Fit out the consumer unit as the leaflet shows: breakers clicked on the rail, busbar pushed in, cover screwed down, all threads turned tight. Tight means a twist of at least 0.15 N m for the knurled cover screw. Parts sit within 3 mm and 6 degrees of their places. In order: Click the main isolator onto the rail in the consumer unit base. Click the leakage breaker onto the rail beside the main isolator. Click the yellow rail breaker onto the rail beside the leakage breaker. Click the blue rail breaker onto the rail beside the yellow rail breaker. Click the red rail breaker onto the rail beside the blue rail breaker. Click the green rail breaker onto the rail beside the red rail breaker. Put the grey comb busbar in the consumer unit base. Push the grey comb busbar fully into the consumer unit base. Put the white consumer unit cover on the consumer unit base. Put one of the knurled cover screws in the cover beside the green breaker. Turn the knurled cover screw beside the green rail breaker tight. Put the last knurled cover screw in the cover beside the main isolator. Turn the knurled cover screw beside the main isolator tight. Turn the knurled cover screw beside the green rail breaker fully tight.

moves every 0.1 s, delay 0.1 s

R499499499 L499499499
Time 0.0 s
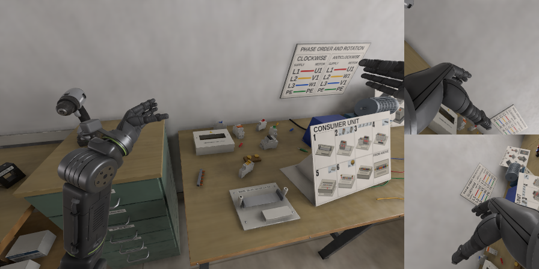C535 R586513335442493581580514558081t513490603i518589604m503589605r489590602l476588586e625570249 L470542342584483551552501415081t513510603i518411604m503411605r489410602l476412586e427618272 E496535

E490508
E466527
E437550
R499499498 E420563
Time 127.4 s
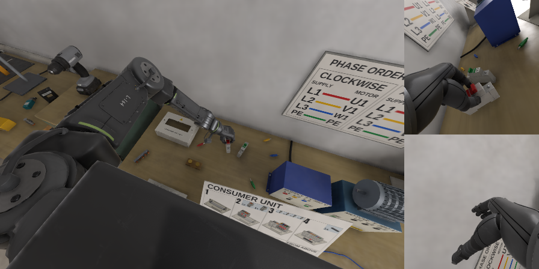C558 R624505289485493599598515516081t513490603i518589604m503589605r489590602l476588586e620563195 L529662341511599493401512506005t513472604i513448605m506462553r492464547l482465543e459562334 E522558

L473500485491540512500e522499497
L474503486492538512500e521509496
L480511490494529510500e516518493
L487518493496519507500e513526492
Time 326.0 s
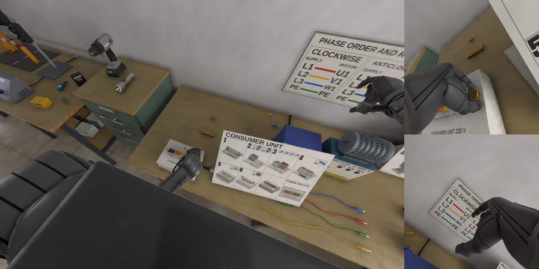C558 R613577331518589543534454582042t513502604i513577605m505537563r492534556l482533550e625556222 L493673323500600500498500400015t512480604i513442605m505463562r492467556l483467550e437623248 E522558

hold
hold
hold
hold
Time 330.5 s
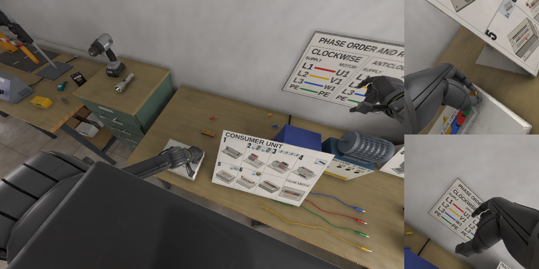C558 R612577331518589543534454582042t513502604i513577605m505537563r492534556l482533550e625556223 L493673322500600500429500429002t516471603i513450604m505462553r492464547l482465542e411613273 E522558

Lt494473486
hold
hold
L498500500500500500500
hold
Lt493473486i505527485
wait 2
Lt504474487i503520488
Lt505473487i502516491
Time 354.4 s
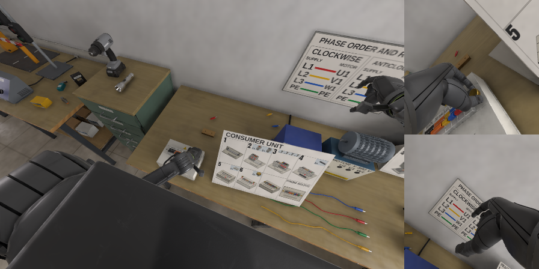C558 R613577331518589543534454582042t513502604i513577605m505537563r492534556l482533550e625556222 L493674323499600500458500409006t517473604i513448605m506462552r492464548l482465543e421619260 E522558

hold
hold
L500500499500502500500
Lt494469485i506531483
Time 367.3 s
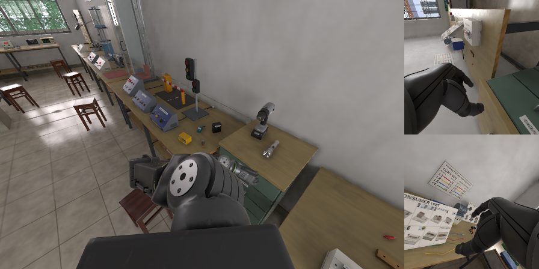C540 R636582170547588503588453506042t513502604i513577605m505537563r492534556l482533550e546562110 L559650353560563550436500577024t512486604i512435605m506463562r492466555l482467550e454599323 E586540

B492511491
B496505496
hold
hold
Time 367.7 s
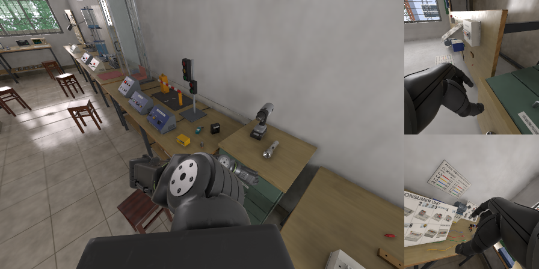C540 R636582170547588503588453506042t513502604i513577605m505537563r492534556l482533550e544561110 L558650353560563550436500577024t512486604i512435605m506463562r492466555l482467550e454599324 E586540

hold
hold
hold
hold
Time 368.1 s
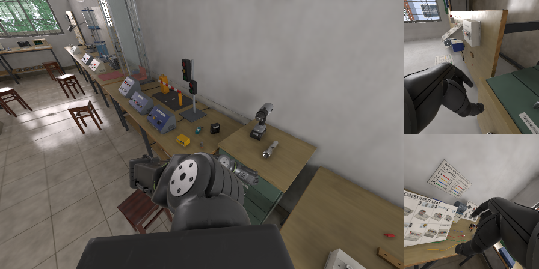C540 R635583170546589503588454506042t513502604i513577605m505537563r492534556l482533550e544562111 L558650353559563550436500577024t512486604i512435605m506463562r492466555l482467550e453599325 E586540

hold
hold
E499501
E486504
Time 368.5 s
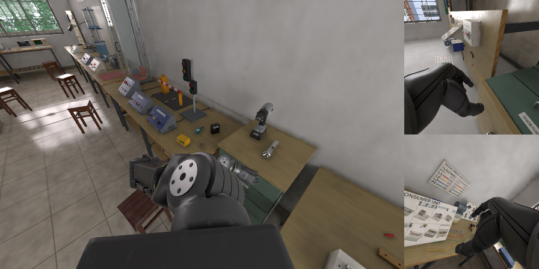C540 R635582170546589503588454506042t513502604i513577605m505537563r492534556l482533550e544562111 L558650353560563550436500577024t512486604i512435605m506463562r492466555l482467550e453599324 E586540

E458511
E424520
E397527
E385530
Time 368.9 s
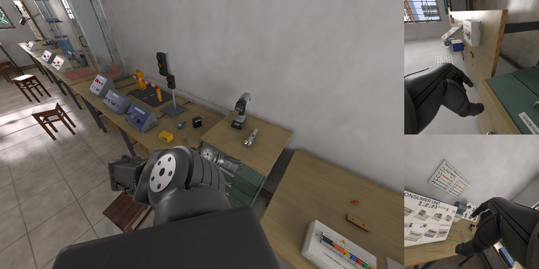C543 R644581198545589512586454523042t513502604i513577605m505537563r492534556l482533550e566560123 L533649363549563560422500563024t512486604i512435605m506463562r492466555l482467550e436598314 E575543

E393528
E420521
hold
hold
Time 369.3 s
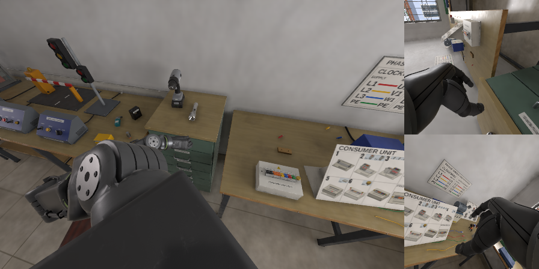C549 R645579263536589529569454556042t513502604i513577605m505537563r492534556l482533550e605558162 L476647367520563575403500525024t512486604i512435605m506463562r492466555l482467550e407596282 E550549

hold
hold
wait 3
R499500499 L499500499
R499502499 L499502499
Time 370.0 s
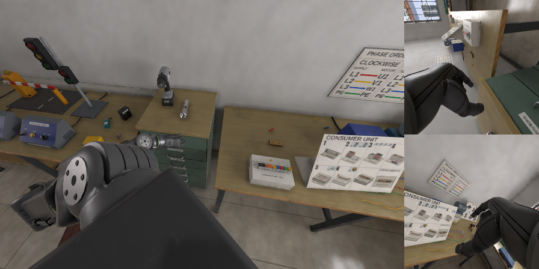C550 R643579269535589531566454559042t513502604i513577605m505537563r492534556l482533550e607558166 L470647366516563576402500521024t512486604i512435605m506463562r492466555l482467550e405596279 E548550

R499505499e500506500 L499506499e500506500
R499510499e500511500 L500510499e500511500
R499514499e500516500 L500514499e499516500
R499518499e500520500 L499518500e499520500
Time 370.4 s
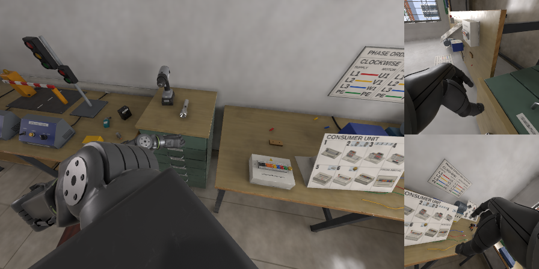C550 R643580269535589531566454559042t513502604i513577605m505537563r492534556l482533550e607558166 L470647366516563576402500521024t512486604i512435605m506463562r492466555l482467550e405595279 E548550

R499522499e500524500 L499523500e500524500
R499527499e500527500 L499527500e500527500
R499531499e500529500 L499531499e501530500
R499535499e500531500 L499535499e502533499
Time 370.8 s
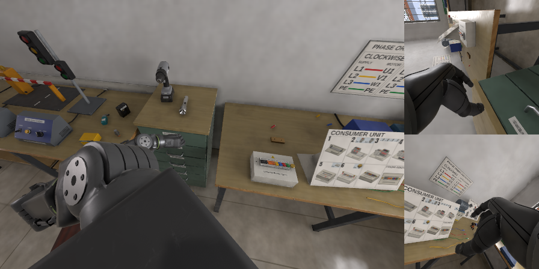C550 R643579269535589531566454559042t513502604i513577605m505537563r492534556l482533550e607557166 L470647366516563576402500521024t512486604i512435605m506463562r492466555l482467550e405595279 E548550

R500533499e500532500 L499534499e502533499
R499532499e500531500 L500532499e501532500
R499531499e500531500 L500531499e501531500
R499530499e500530500 L500530499e500530500
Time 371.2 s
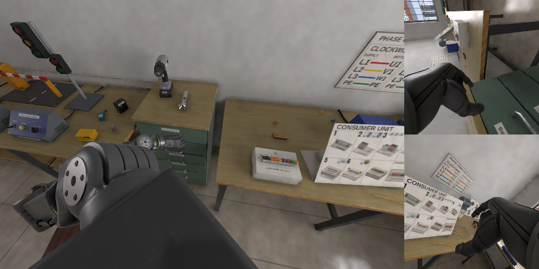C550 R643581269535589531566454559042t513502604i513577605m505537563r492534556l482533550e607557166 L470649366516563576402500521024t512486604i512435605m506463562r492466555l482467550e405595278 E548550

R499529499e500530500 L499529500e500530500
R499529499e500530500 L499529500e500530500
R499530499e500530500 L499529500e500530500
R499529499e500530500 L500528499e500529500
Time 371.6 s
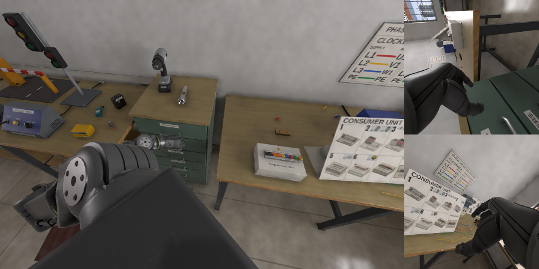C550 R643581269535589531566454559042t513502604i513577605m505537563r492534556l482533550e607557166 L470649366516563576402500521024t512486604i512435605m506463562r492466555l482467550e405596278 E548550

R499527499e500529500 L500527499e499528500
R499528499e500529500 L500528499e500528500
R499528499e500528500 L499528499e500528500
R499528499e500528500 L499528499e500528500
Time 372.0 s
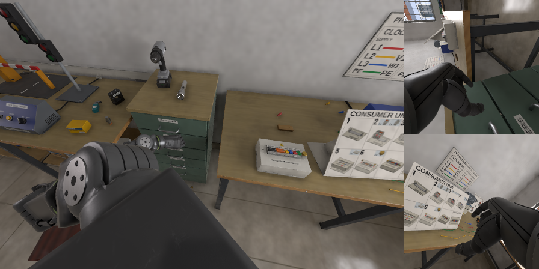C550 R643581269535589531566454559042t513502604i513577605m505537563r492534556l482533550e607558166 L470649366516563576402500521024t512486604i512435605m506463562r492466555l482467550e405596279 E548550

R500527499e500528500 L499527499e500528500
R500526499e500528500 L499527500e500528500
R500526499e500528500 L499527500e500528500
R499527500e500528500 L500527500e500528501
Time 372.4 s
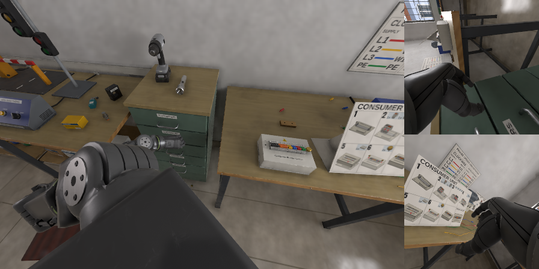C550 R643581269535589531566454559042t513502604i513577605m505537563r492534556l482533550e607558166 L470649366516563576402500521024t512486604i512435605m506463562r492466555l482467550e405596278 E548550

R499529500e500528500 L500529499e500528500
R499528499e500528500 L500528499e500528500
R499527499e500528500 L499528499e500528500
R499526499e500528500 L499527499e500528500
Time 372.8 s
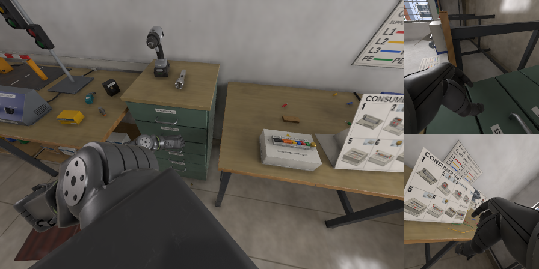C550 R643581269535589531566454559042t513502604i513577605m505537563r492534556l482533550e607558166 L470649366516563576402500521024t512486604i512435605m506463562r492466555l482467550e405596279 E548550

R499526499e500528500 L499526499e499527500
R499528499e500528500 L499528500e500528500
R499527499e500528500 L500527500e500528500
R499528499e500528500 L500528500e500528500
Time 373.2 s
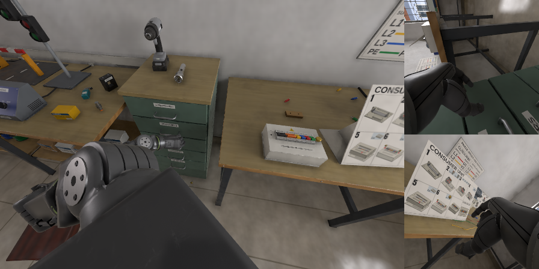C550 R643581269535589531566454559042t513502604i513577605m505537563r492534556l482533550e607558166 L470649366516563576402500521024t512486604i512435605m506463562r492466555l482467550e405595279 E548550

R500526499e500528500 L500527499e500527500
R500527499e500527500 L499527499e500527500
R500527500e500527500 L499527499e500527500
R499527500e500527500 L499527499e500528500
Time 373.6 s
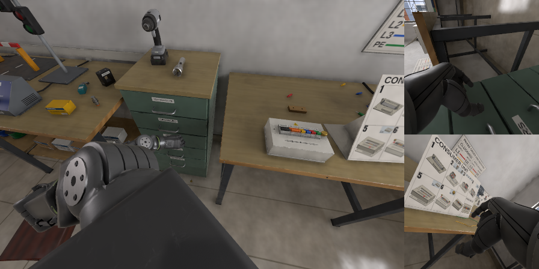C550 R643581269535589531566454559042t513502604i513577605m505537563r492534556l482533550e607558166 L470649366516563576402500521024t512486604i512435605m506463562r492466555l482467550e405596279 E548550

R499527500e500528500 L500528500e500528500
R499526499e500528500 L500527500e500528500
R499526499e500528500 L500526500e500527500
R499526499e500527500 L499525499e499527500
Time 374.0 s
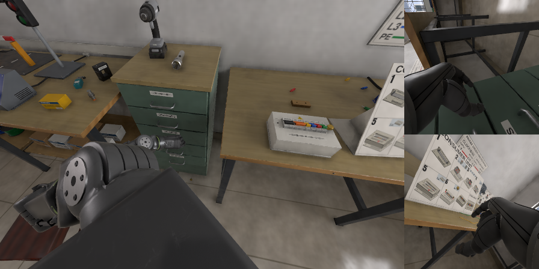C550 R643581269535589531566454559042t513502604i513577605m505537563r492534556l482533550e607558166 L470649366516563576402500521024t512486604i512435605m506463562r492466555l482467550e406596279 E548550

R499528499e500528500 L499528499e500528500
R499528499e500528500 L499528499e500528500
R500527499e500528500 L500527500e500528500
R500524499e500527500 L500525500e499526501
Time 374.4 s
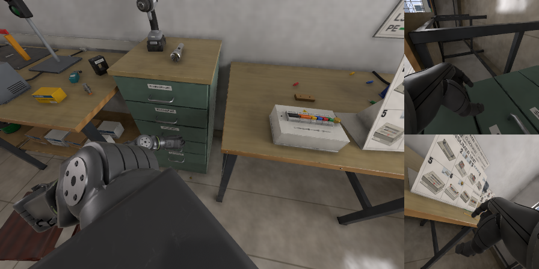C550 R643581269535589531566454559042t513502604i513577605m505537563r492534556l482533550e607558166 L470649366516563576402500521024t512486604i512435605m506463562r492466555l482467550e405596279 E548550

R500521499e500526500 L500521500e497524501
R499517500e500522501 L499517500e497520501
R499513500e500516501 L499513499e498515500
L499508499
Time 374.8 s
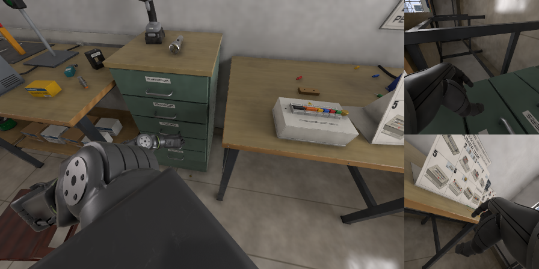C550 R643579269535589531566454559042t513502604i513577605m505537563r492534556l482533550e607558166 L470647366516563576402500521024t512486604i512435605m506463562r492466555l482467550e405595279 E548550

R499504499
hold
hold
hold
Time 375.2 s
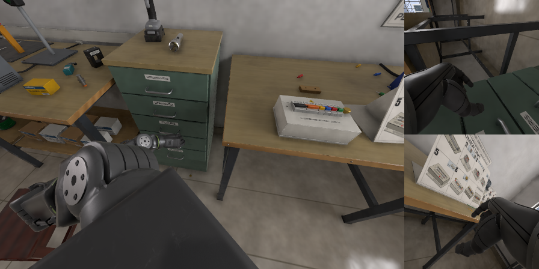C550 R643579269535589531566454559042t513502604i513577605m505537563r492534556l482533550e608558166 L470647366516563576402500521024t512486604i512435605m506463562r492466555l482467550e405596279 E548550

hold
R500500499 L500501500
R500502499e500503500 L500503500e500504500
R500506499e500507500 L500506500e500507500
R500510500e500512500 L500510499e500511500
R499514500e500516500 L499514499e500515500
